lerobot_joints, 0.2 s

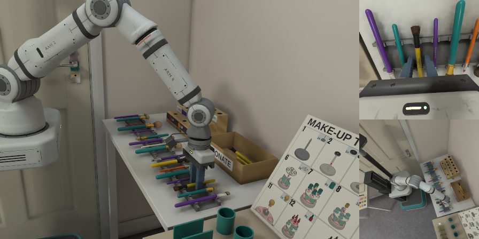R joints 32 50 91 0 40 -39, 567 -314 25, 0 0 -100, -13 99 0, 26. Torso joints 467. Camera 259 -1057 522, 29 89 -35, 95 -30 4
{"j1.pos": 31.7, "j2.pos": 49.5, "j3.pos": 90.6, "j4.pos": -0.3, "j5.pos": 39.7, "j6.pos": -38.8, "grip.pos": 24, "t1.pos": 466.7}

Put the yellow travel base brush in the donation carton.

{"j1.pos": 31.7, "j2.pos": 49.4, "j3.pos": 90.7, "j4.pos": -0.3, "j5.pos": 39.6, "j6.pos": -38.8, "grip.pos": 0, "t1.pos": 466.7}
